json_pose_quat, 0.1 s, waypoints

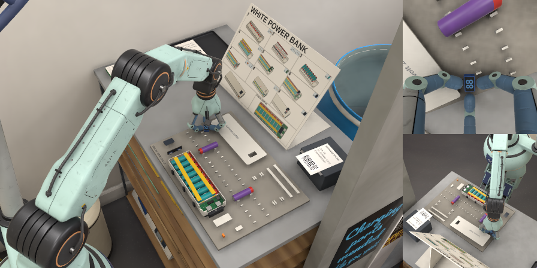R 517 316 12, 1 0 -100, -57 82 0, 25, tips 0 -21 132, 17 10 133, -18 10 133. Base. Camera 40 -531 1062, 32 59 -74, 88 -48 0
{"arm": {"position": [0.517, 0.316, 0.012], "rotation": [0.004, -0.296, 0.955, -0.001], "gripper": 0.025, "thumb": [0.000, -0.021, 0.132], "index": [0.017, 0.010, 0.133], "middle": [-0.018, 0.010, 0.133]}, "base": [0.000, 0.000, 0.000]}

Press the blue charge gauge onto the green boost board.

{"arm": {"rotation": [0.002, -0.295, 0.955, 0.002], "thumb": [0.000, -0.021, 0.133], "index": [0.018, 0.010, 0.133], "middle": [-0.017, 0.009, 0.132]}}
